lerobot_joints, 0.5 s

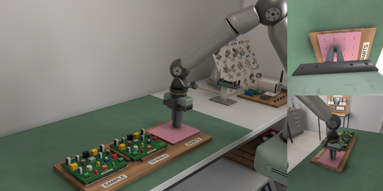R joints -60 29 -27 110 18 46 113, 415 299 894, 0 0 -100, -100 -1 0, 9. Torso joints 478. Camera -306 1200 1397, 67 -67 -32, -70 -72 3
{"j1.pos": -60.5, "j2.pos": 29.1, "j3.pos": -27.4, "j4.pos": 109.6, "j5.pos": 18.1, "j6.pos": 45.7, "j7.pos": 112.8, "grip.pos": 8, "t1.pos": 477.7}

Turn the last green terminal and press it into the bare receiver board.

{"j1.pos": -60.5, "j2.pos": 27.4, "j3.pos": -26.3, "j4.pos": 108.6, "j5.pos": 15.8, "j6.pos": 47.8, "j7.pos": 108.6, "grip.pos": 0, "t1.pos": 477.7}
